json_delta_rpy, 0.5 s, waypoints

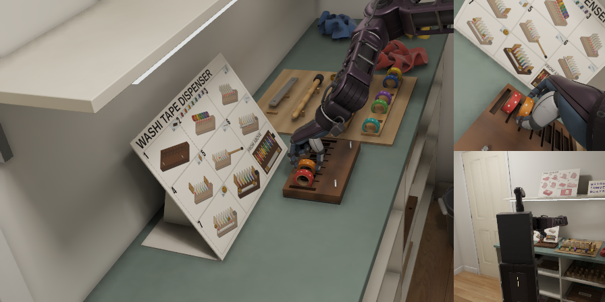R 539 -76 56, 2 8 -100, 96 -27 0, 24, tips 13 13 104, 13 62 105, 5 38 53, -9 35 47, -18 35 43. Base. Camera 488 992 785, 18 -83 -53, -98 -12 -14

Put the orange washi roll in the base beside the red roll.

{"arm": {"position": {"x": 0.9, "y": 3.9, "z": -5.5}, "rotation": {"roll": 0.2, "pitch": 0.0, "yaw": 0.0}, "grip": 0.11, "thumb": {"thumb_x": 0.9, "thumb_y": 15.7, "thumb_z": -2.8}, "index": {"index_x": 1.7, "index_y": -14.8, "index_z": -3.5}, "middle": {"middle_x": 0.0, "middle_y": 0.0, "middle_z": -0.1}, "ring": {"ring_x": 0.8, "ring_y": -0.7, "ring_z": 0.7}, "little": {"little_x": 0.6, "little_y": -0.9, "little_z": 0.6}}, "base": {"forward": 0.0, "left": 0.2, "turn_left": 0.0}}
